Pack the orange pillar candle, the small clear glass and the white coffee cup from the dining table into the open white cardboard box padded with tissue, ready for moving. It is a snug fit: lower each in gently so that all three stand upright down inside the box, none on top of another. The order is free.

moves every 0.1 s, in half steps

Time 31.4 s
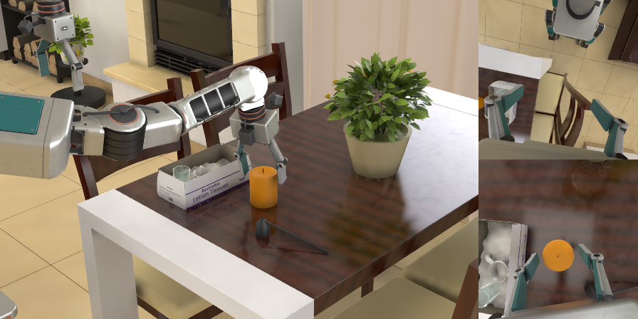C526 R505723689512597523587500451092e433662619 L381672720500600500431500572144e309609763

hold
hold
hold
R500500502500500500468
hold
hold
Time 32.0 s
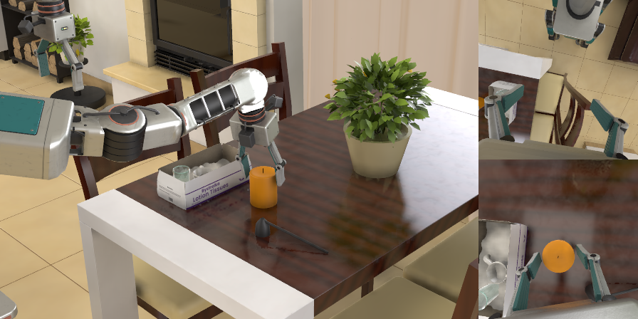C526 R505724689512597523587500451072e433663619 L381672720500600500431500572144e309609763

hold
hold
hold
R500490500500500500492
R500472500
R499446502500498500500
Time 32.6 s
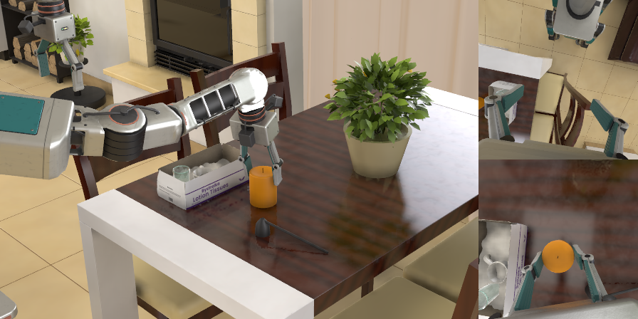C526 R505723689512597523587500451067e433662619 L381672720500600500431500572144e309609763

R495422505500492500500
R485406516500484500500
R472398529500476500500e503454514
R454402548500468500500
R436418569500462500500
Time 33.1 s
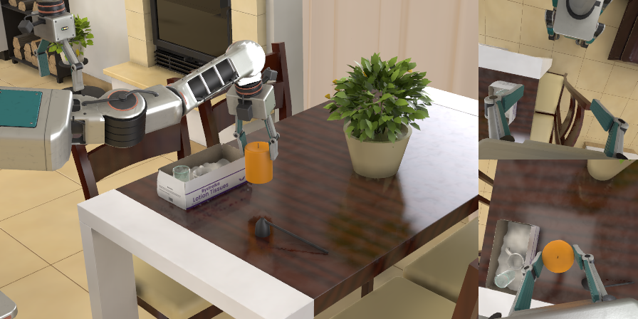C526 R503708692510597524591500459067e434654621 L381672720500600500431500572144e309609763

R424440584500458500500
R415466592500458500500
R415484592500460500500
R420494587500464500500
R430498577500472500500
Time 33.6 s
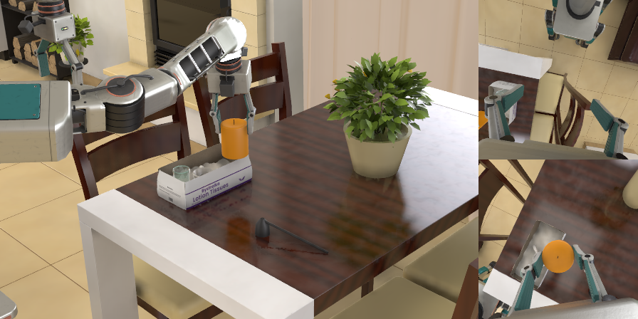C526 R487699710503597526599500488067e432651629 L381672720500600500431500572144e309609763

R443502563500478500500
R458506547500486500500
R471508532
R484510518
R492506508
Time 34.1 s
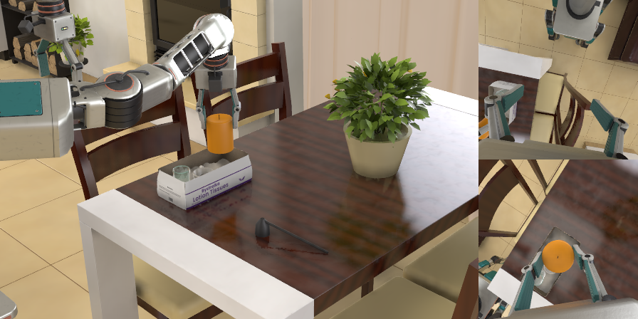C526 R478700720501597525600500497067e431651634 L381672720500600500431500572144e308609763

hold
hold
R498498500
hold
hold
R500520500500498500500
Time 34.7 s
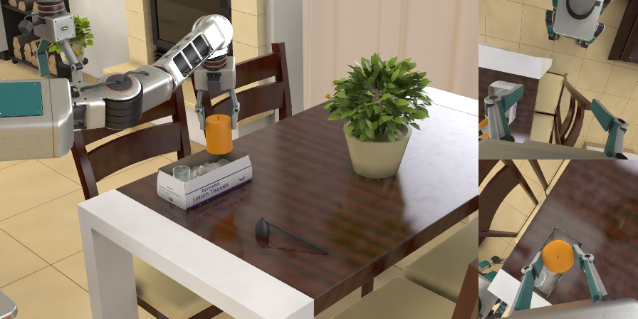C526 R478701720501597526600500497067e431651634 L381672720500600500431500572144e308609763

R500544502
R500566502
R500574502
R500572500e494546499
R498566500
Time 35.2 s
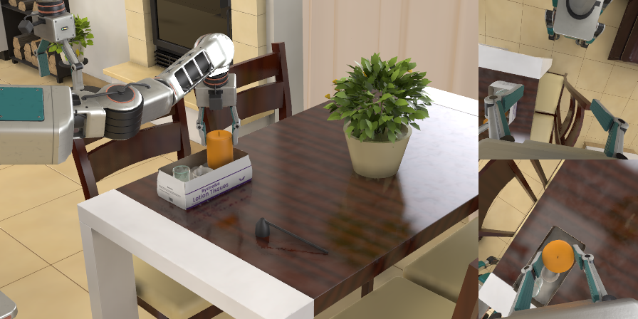C526 R478713721500597526600500498067e430657635 L381672720500600500431500572144e309609763

R498558500
R500550500
R500540498
R500528498
R500518498
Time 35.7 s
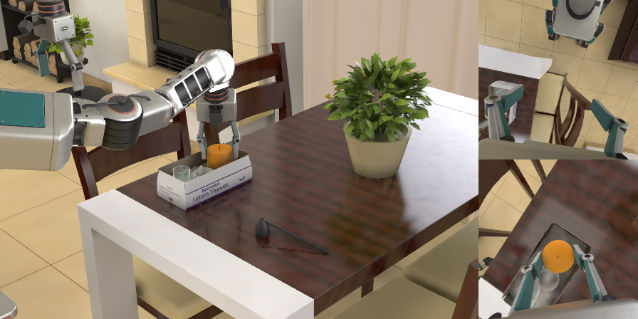C526 R478722720501597526600500498067e429663635 L381672720500600500431500572144e308609763

hold
R500502500
hold
hold
R500502500500500500510
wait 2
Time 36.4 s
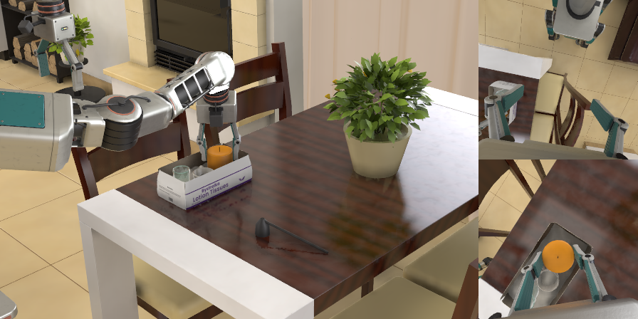C526 R478723720500597526600500498074e429664635 L381672720500600500431500572144e308609763

hold
R500486500
R500462500
R500434498
R495410495
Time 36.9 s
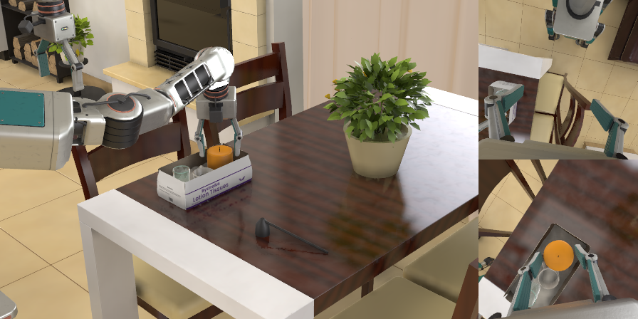C526 R478719720500597526600500498077e429662634 L381672720500600500431500572144e308609763

R487394489
R476384479
R463390468
R455406457
R450428454
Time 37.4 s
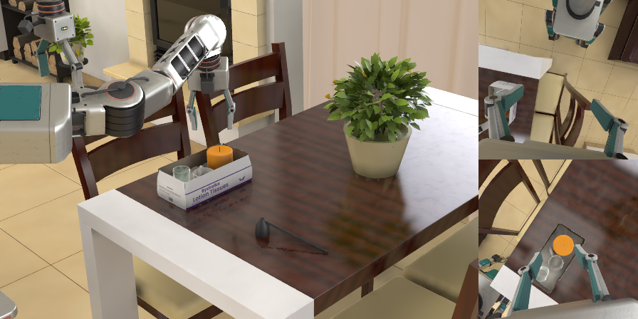C526 R474700717501597526600499498077e433652627 L381672720500600500431500572144e309609763

R450450456e513494443
R458468463
R466480471
R479490482
R489496490
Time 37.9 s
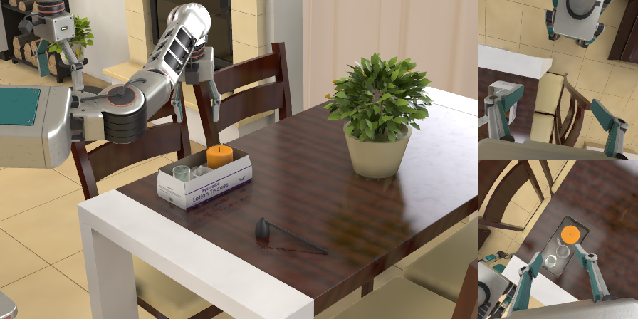C526 R465691709501597526600500498077e435652617 L381672720500600500431500572144e308609763

R495498497
hold
hold
hold
hold
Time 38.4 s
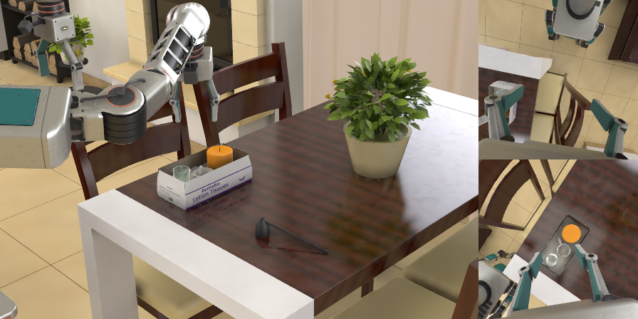C526 R465691709500597526600500498077e435652617 L381672720500600500431500572144e309609763

hold
hold
hold
hold
hold
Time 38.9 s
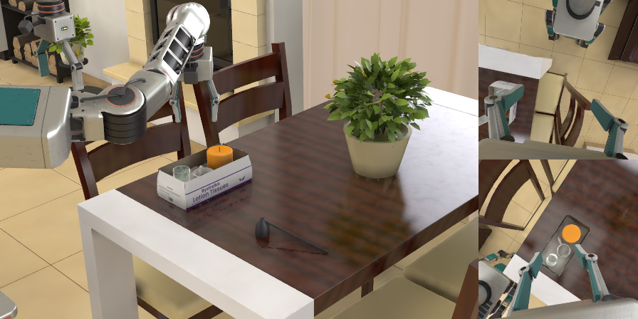C526 R465691709500597526600500498077e435652617 L381672720500600500431500572144e309609763

done
